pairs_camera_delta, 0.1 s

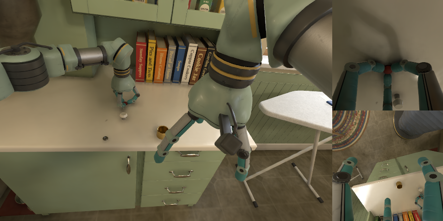R 65 68 322, -13 76 64, -77 -48 42, 142, tips 0 -82 147, 71 41 147, -71 41 147. L -182 -28 748, -8 75 66, 93 -18 32, 17, tips 0 17 132, 14 -8 132, -14 -8 131. Camera 478, 13 -76 -64

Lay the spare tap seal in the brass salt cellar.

R: position x=+0 y=+0 z=+0 rotation rx=+0.1 ry=+0.0 rz=+0.0 | L: position x=+0 y=-3 z=-2 rotation rx=-0.1 ry=+0.0 rz=+0.1 grip=-15 thumb thumb_x=+0 thumb_y=-3 thumb_z=-1 index index_x=-3 index_y=+2 index_z=-2 middle middle_x=+3 middle_y=+2 middle_z=-2
